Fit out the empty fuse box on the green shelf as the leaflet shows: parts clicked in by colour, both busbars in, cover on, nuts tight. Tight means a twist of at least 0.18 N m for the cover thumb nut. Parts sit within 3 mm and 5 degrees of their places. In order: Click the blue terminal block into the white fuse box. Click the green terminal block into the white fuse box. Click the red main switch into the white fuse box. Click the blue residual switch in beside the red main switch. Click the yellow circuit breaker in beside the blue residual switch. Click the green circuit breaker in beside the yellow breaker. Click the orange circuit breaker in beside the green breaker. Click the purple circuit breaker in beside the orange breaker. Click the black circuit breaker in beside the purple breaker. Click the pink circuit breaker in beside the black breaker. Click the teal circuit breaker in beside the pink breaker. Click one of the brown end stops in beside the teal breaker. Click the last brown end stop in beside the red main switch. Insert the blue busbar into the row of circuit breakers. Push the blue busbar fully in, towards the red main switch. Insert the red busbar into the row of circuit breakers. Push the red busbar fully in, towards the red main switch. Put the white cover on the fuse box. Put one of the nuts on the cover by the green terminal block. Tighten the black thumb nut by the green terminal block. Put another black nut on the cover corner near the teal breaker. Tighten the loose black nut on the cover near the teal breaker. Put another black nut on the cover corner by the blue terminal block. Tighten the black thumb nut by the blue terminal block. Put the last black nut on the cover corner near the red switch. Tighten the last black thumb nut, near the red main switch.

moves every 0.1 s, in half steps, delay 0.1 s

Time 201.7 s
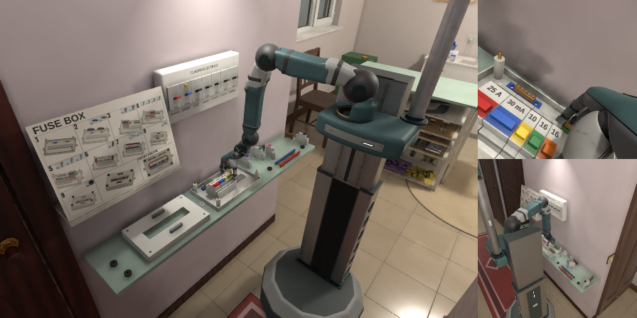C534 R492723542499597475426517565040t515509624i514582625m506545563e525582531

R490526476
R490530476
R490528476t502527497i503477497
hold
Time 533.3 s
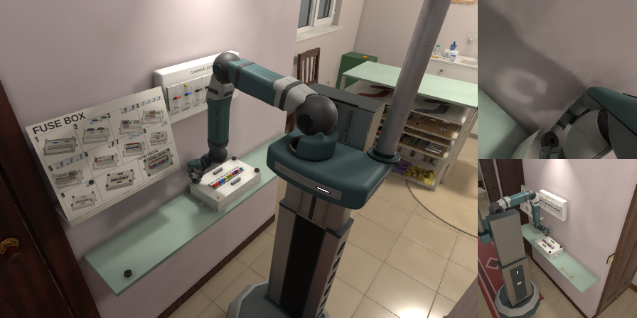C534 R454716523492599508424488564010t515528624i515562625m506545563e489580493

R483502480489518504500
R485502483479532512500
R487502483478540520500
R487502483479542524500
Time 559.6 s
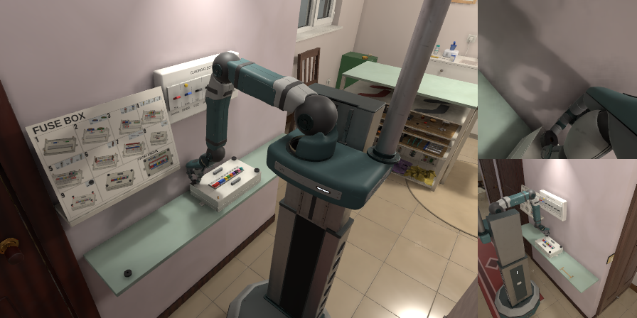C534 R455717523497600508421493561008t513531624i516563625m506545563e488580492

Rt506527490i504474489
hold
hold
R481502480495512503500
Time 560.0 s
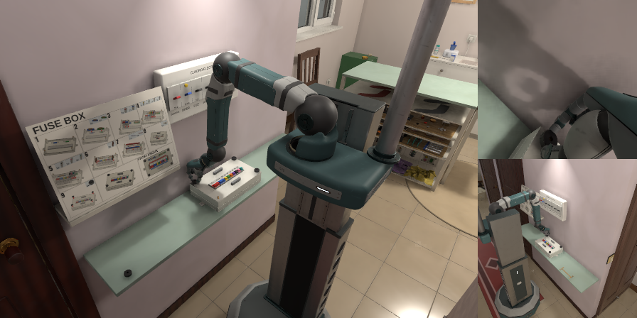C534 R455717524496600507423493563008t514531624i518563625m506545563e489580493

R483502480488524510500
R485502481485530513500
R485502481487530516500t508527490
R485502481487528516500
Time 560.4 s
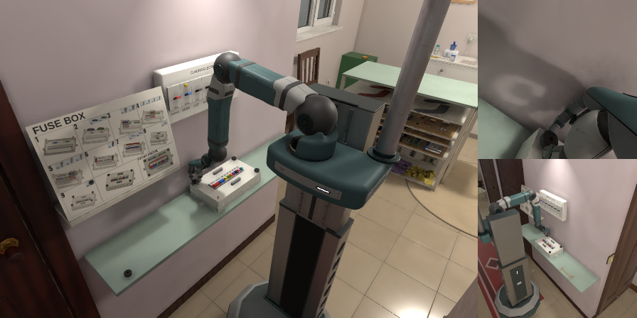C534 R455717524488599499434493575008t512531624i519563625m506545563e489580493

R485502481487528516500
R485504481489528516500
R485504481491526517500t510526489
R485502481491524517500
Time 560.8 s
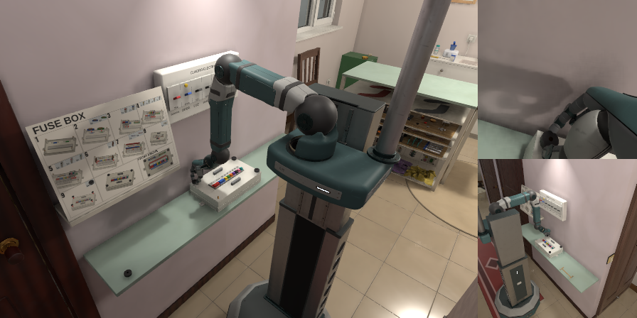C534 R455717524475596493450494587008t513531624i519563625m506545563e490582494

R485502481493522517500
R483502480496516511500
Rt511526490
hold
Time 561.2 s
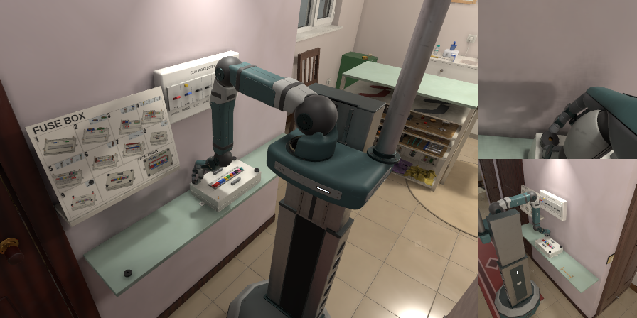C534 R455717524464593491462494592008t513531623i519563625m506545563e490584495

hold
Rt506514496i500485495
Rt499500500i500500501
Rt499498500i500502500
Rt500497500i501504500
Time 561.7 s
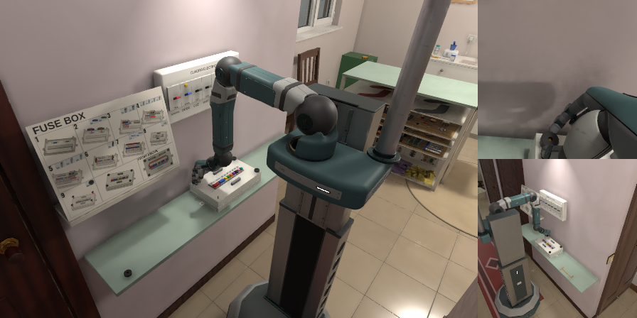C534 R455717524464593491462494592009t513530624i519564626m506545563e490584495

Rt501492500i500508500m500499503
Rt502491500i498508500m500500506
Rt502494500i497504499m500500506
Rt501499500m500500506
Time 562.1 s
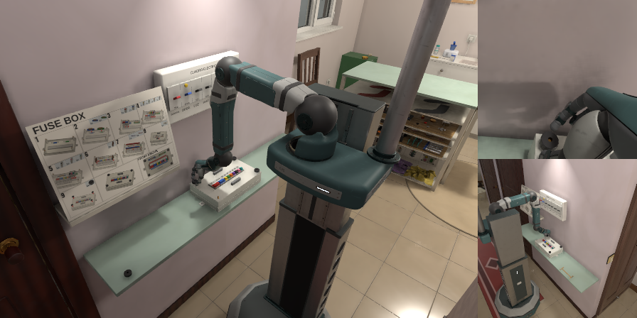C534 R455717524464593491462494592020t514523624i518571626m506544566e490584495

Ri498500500m500499505
Rm500499504
R479502480506490489500m500500502
R476502479516470472500m500500502
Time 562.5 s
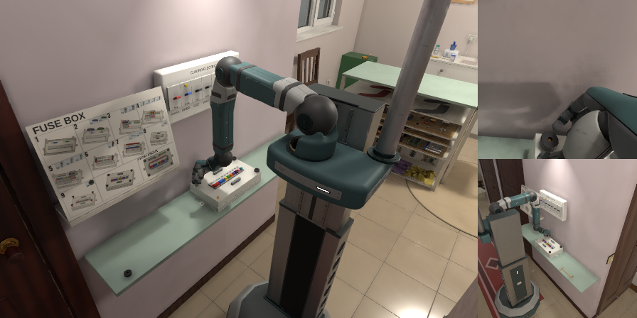C534 R455717524464593491462494592022t515521624i516573626m506543573e490584495

R472500476523456464500
R472498476527452466500
R474498475528454469500
R477502473528454471500
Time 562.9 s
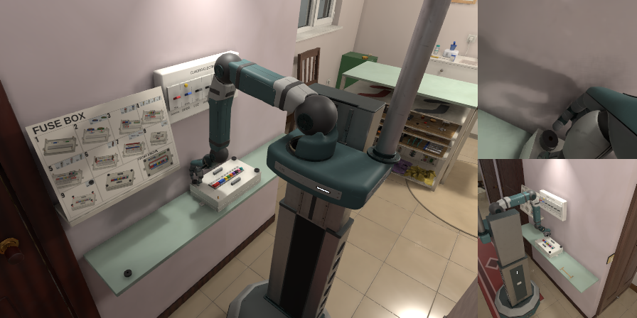C534 R455717524486599498436493577021t515521624i515573626m506543574e490581494

R477502473531454475500
R477502471533454478500
R477504469535454478500
R479504470538454481500
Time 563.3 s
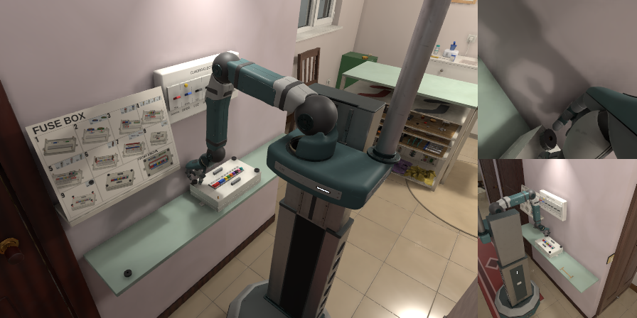C534 R455717524502598518413493549021t515521624i515573626m506543574e488580492

R481504472531466486500
R483504474518484493500
R482502476
hold
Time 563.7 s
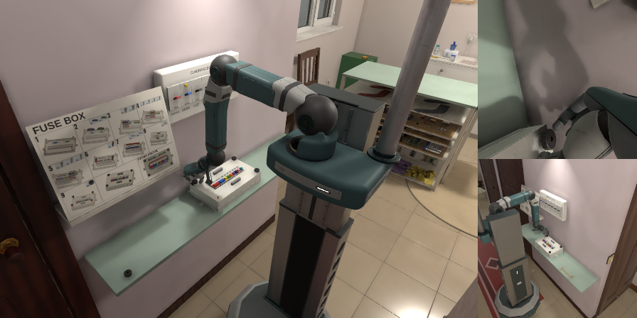C534 R455717523504592538403494524021t515521624i515573626m506543574e486582490

hold
Rt500504501i500494500
hold
Rt500504500i500494500
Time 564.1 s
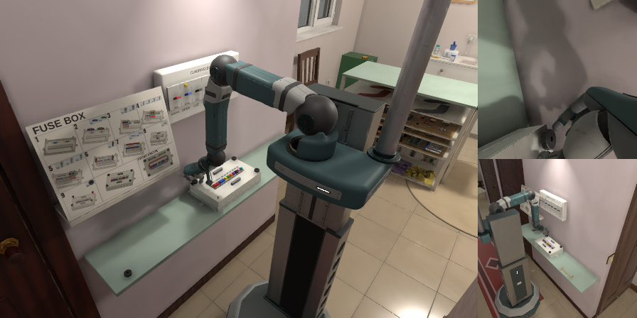C534 R455717523504592538403494524018t515523625i515570626m506543574e486582490

Rt500506500i500494500
Rt500506500i500494500
Rt500505500i500498500
Rt500501499i500496499
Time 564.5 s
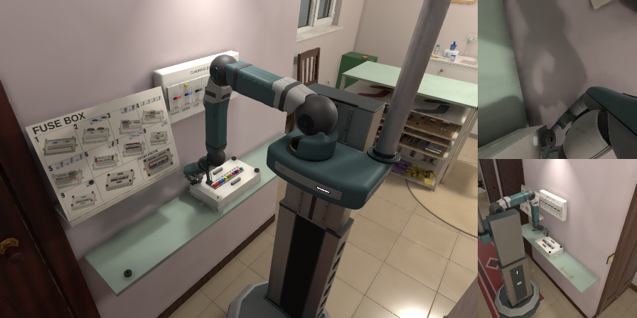C534 R455717523504592538403494524010t515529625i515565626m506543574e486582490

Rt501510497i502486496m500500498
Rt502521493i504476491m500500497
Rt503528489i505470487m500500497
R482502476m500500497
Rm500500497
Rm500500497
Rm500500497
R482502478496506499500
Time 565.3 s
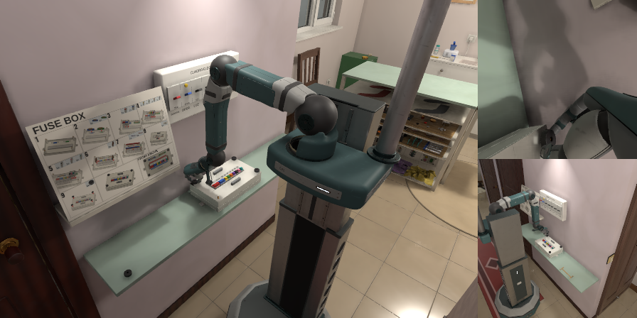C534 R455717523504592538403494524007t515531624i516563626m506543569e486582490

R481502480489516502500m500500497
R481500480482524507500
R483500482478530508500m500500497
R483500482478532510500
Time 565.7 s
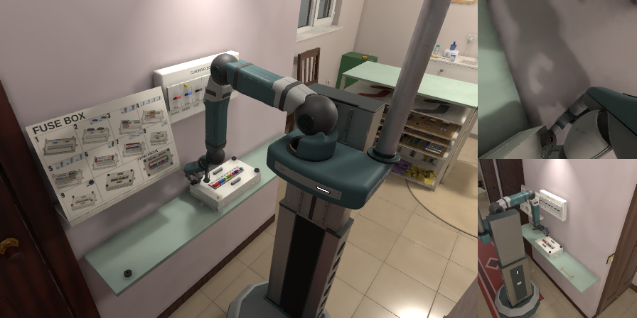C534 R455717523504596528407493536007t513531624i517563626m506543565e487581491

R483500482477534512500
R485502485479532512500t508527489m500501499
R485502485482530511500
R485502483488524508500
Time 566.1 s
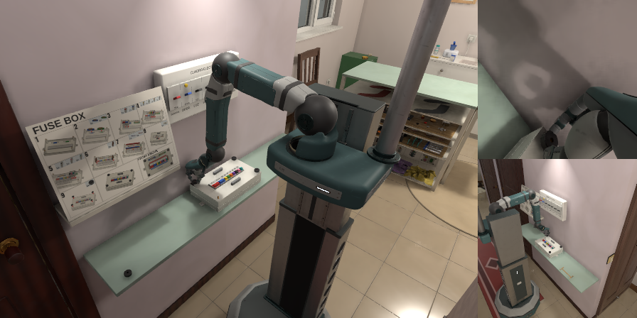C534 R454717523499599511418493557007t510531624i517562626m506544563e488580492

Rt511527489m500501499
R485502481500504500500
hold
Rt512527489
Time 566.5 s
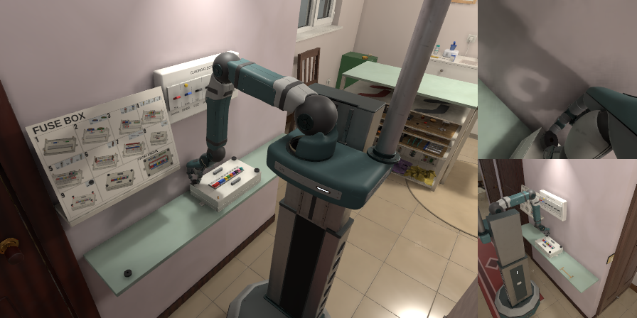C534 R455717523496600507422493563008t511531624i517562626m506545563e489580492

R483502480498508502500
R485502481491520506500
R487502483488528512500t512528489
R487502483487530514500
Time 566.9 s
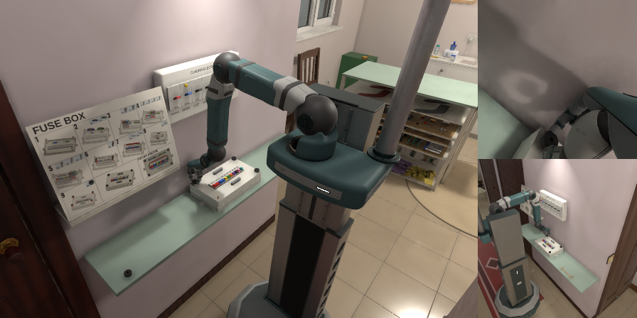C534 R455717524493600502428493569008t511531624i517562626m506545562e489580493

R487502481487530516500
R487502481487530516500t513528489
R487504481487528516500
R487504481489528516500
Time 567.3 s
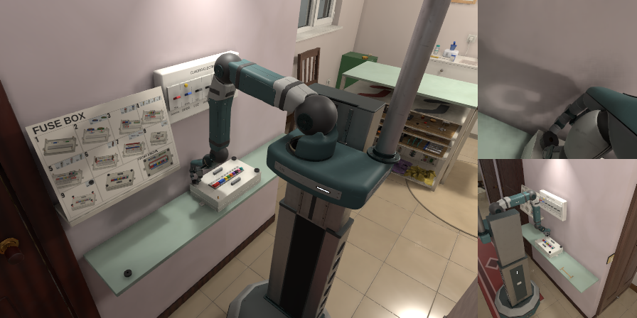C534 R455717524480598494444493583008t511531624i518563626m506545562e490581494

R487504481491526517500t514528489
R487504481491526517500
R487504481493520515500
Rt516528489
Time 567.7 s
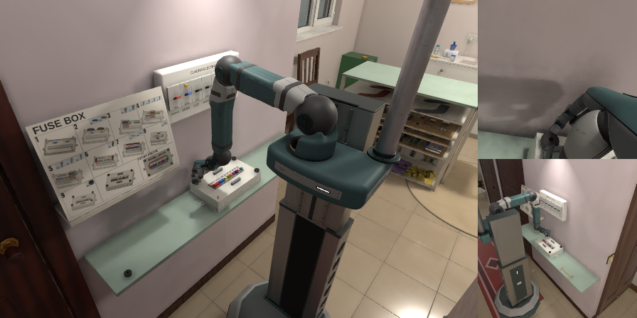C534 R455717524467594491459494591008t511531624i518563626m506545562e490583495

R483502480
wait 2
Rt509515496i501485495
Rt499500500i500499500
Rt500498500i500502500
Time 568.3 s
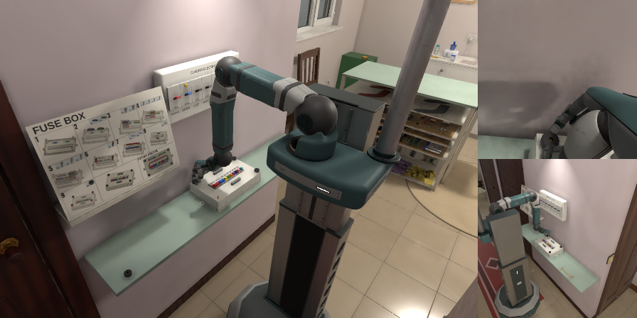C534 R455717524465593491461494592009t512531624i518563626m506545562e490584495

Rt501496500i500504500
Rt502491500i499509499m500499503
Rt503491500i498509499m500499506
Rt503495500i498505499
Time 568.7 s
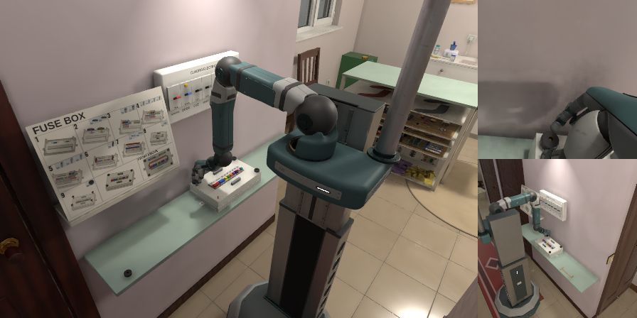C534 R455717524464593491462494592018t512524624i518570626m506544564e490584495

Ri498500500m500500506
Rm500500506
hold
R479502480506492489500t501500501
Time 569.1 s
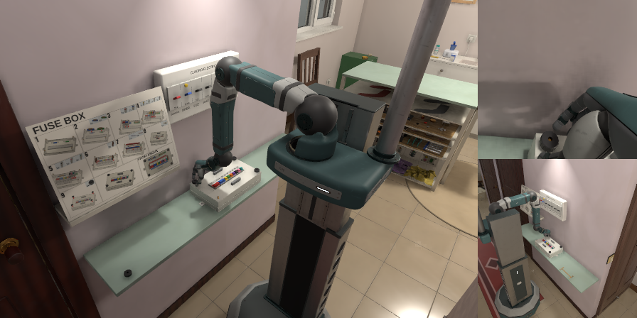C534 R455717524464593491462494592022t514521624i515573626m506544572e490584495

R476500479515470474500m500500501
R472500476523456466500
R472500476527452465500m500500501
R474500475528454469500
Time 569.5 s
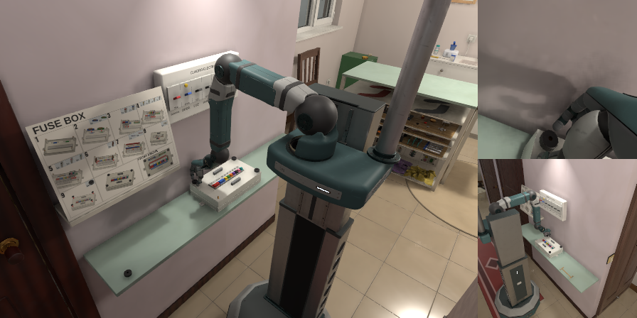C534 R455717524483598496440493580022t515521625i515573626m506544574e490582494

R475500473528454473500
R477502471529454475500
R477502471533454476500
R479502472537454479500
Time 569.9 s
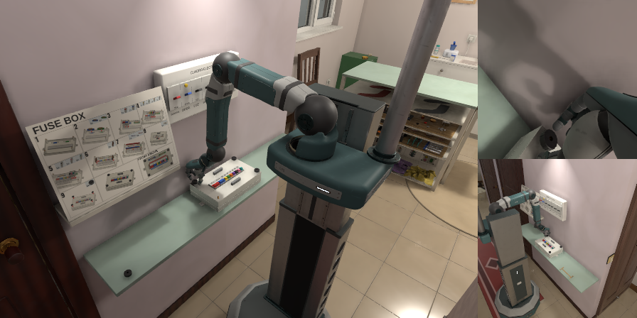C534 R455717523501599514415493553022t515521625i515573626m506544574e488580492

R479504470538456481500
R481504470531466486500
R481504474518484493500
hold
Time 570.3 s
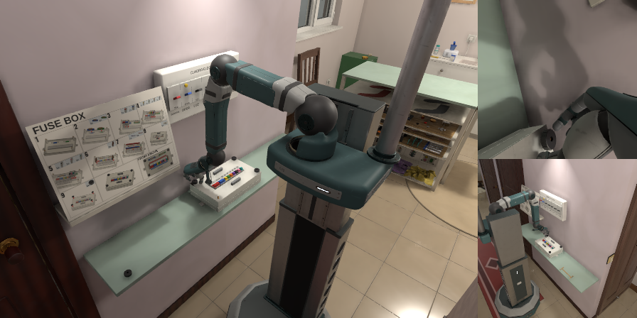C534 R455717523504593537403494524022t515521625i515573626m506544574e486581490

hold
hold
Rt500506500i500494500
hold
Rt500506500i500494500
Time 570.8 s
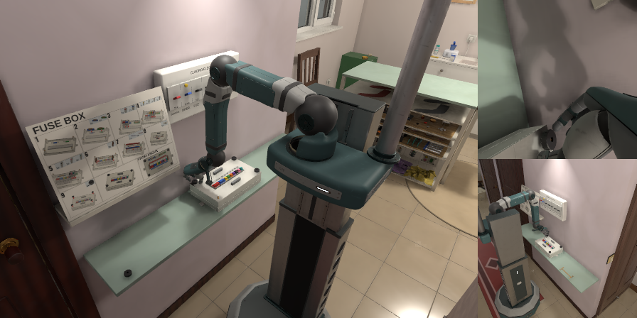C534 R455717523504592538403494524018t515524625i515570626m506544574e486582490

Rt500505500i500494500
Rt500505500i500494500
Rt500501499i500498499
Rt501511497i502489497m500500499
Rt502521493i504479492m500500497
Rt503528489i505472488
Rm500500497
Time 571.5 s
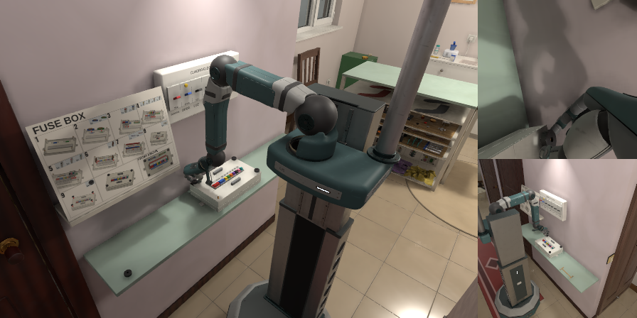C534 R455717523504592538403494524009t515530624i517564625m506544572e486582490

Rt504527489m500500497
Rm500500497
Rm500500497
hold
R484500479496506499500t504527490m500500497
R483500480489516502500
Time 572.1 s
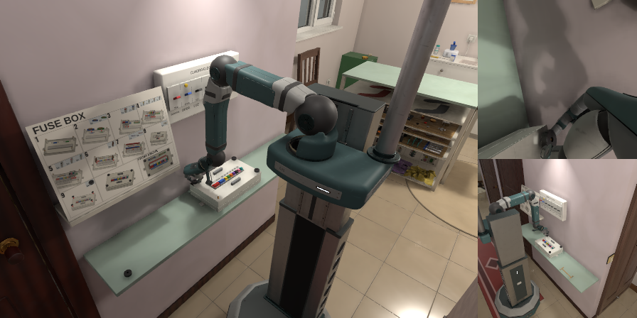C534 R455717523504592538403494524008t515530624i515563625m506544568e486582490

R483498480482524507500m500500497
R483498480478530508500
R483500482478534510500m500501498
R483498482477534512500
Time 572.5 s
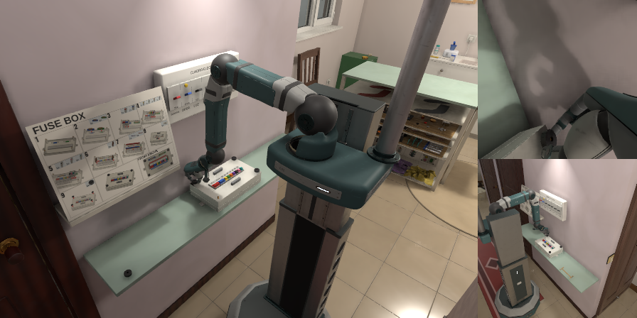C534 R455717523504597526408494538008t513531624i515563625m507544564e487581491

R485498483479534512500
R485500483481532513500t509527489i505474489m500500499
R485500481488524510500
hold
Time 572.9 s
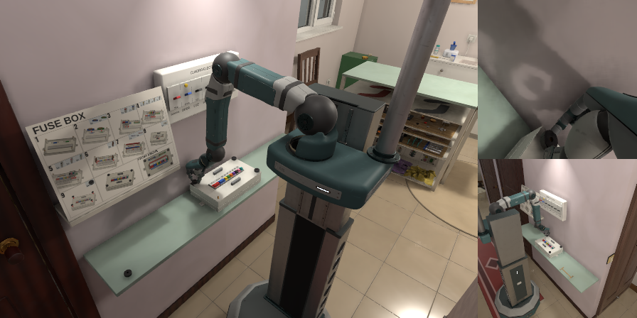C534 R455717524498600510419493559008t510531623i515562625m507545563e488580492

R484500479498506500500t512527490
hold
hold
R483500480495514505500t514527490i505475490
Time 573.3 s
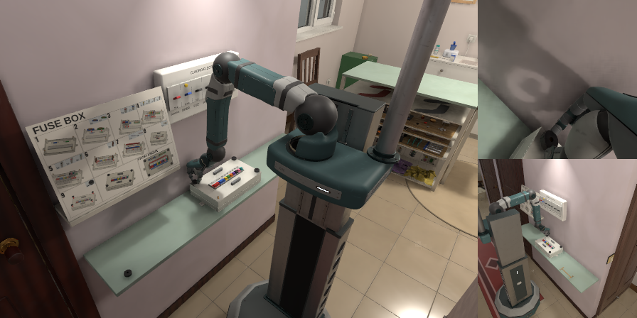C534 R455717524496600506423493563008t509531623i515562625m507545563e489580493

R485500481490524510500
R487500481485530513500
R487502481485530515500
R487502481487530516500
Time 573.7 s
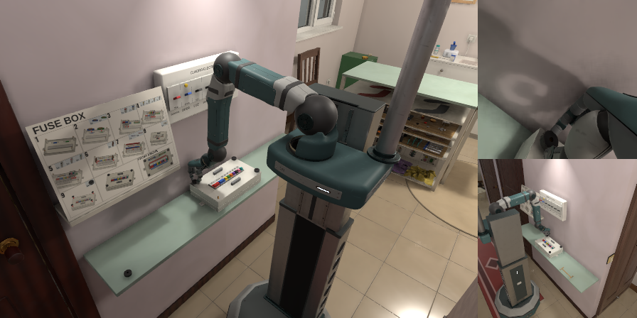C534 R455717524490599500431493572008t510531624i515562625m507545562e489581493

R487502483487530516500
R489504484489528516500t513527489
R489504482491526517500
R487504481491526517500
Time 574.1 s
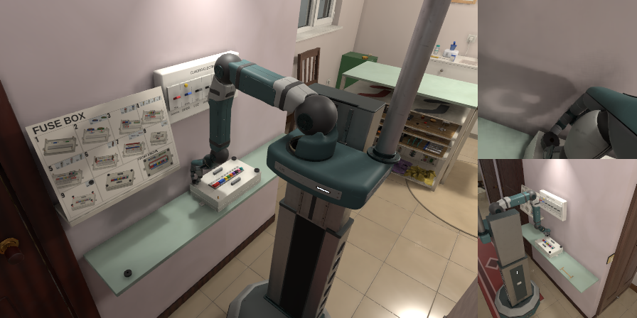C534 R455717523477597493448494585008t511531624i516563625m507545562e490582494

R487504481491526517500
R487502483494518511500t515527489
hold
R485502483
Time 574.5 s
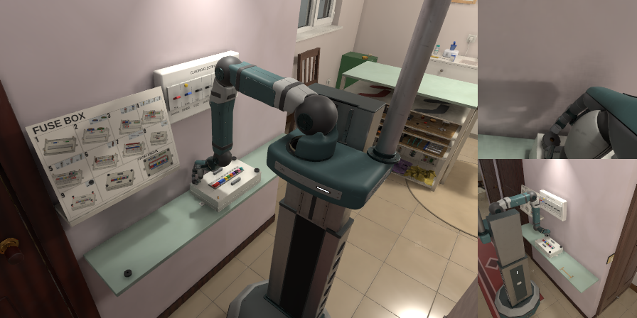C534 R455717523465593491461494592007t510532623i517563625m507545562e490584495

Rt517526489
R485502483502504500500
R485504483499510506500
R487504483495518513500
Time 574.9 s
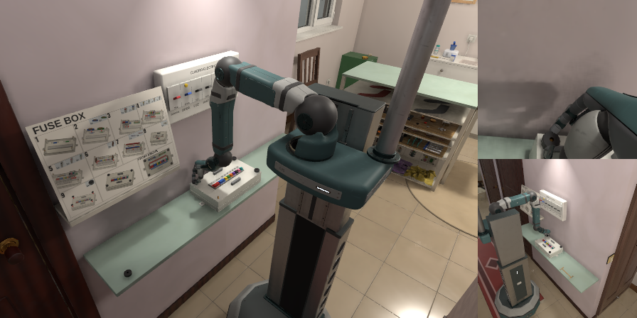C534 R455717523464593491462494592007t511532623i517563626m507545562e490584495

R487504481493522517500
R487504481494522519500t517527489
R489504484494522519500
R489504484494520519500
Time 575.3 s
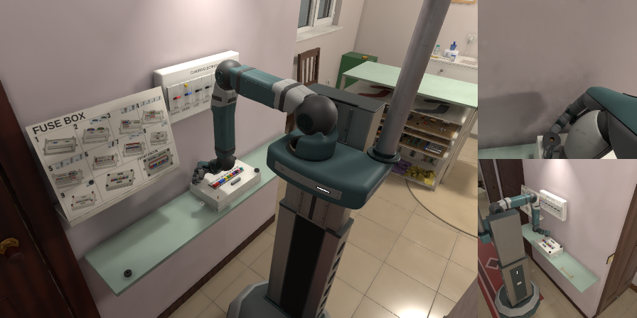C534 R455717523451587492475495597007t511532623i517564626m507545562e490587496

R487504483497514514500
hold
R485502483500504500500
hold
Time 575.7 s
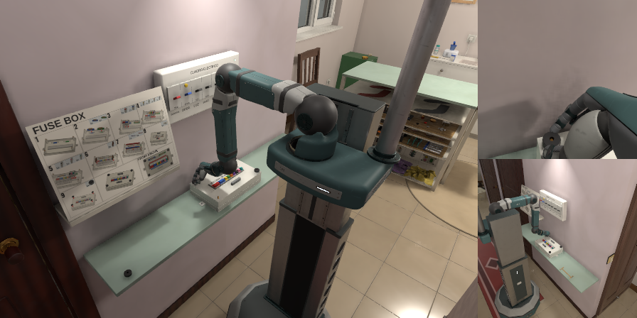C534 R455717523444582493481495598008t512532623i517564626m507545562e490590496

Rt512520493i502478492
Rt505507499i500492498
Rt500499500i500501500
Rt500497500i500503500
Rt501495500i500505500
Rt503490500i499507499m500499505
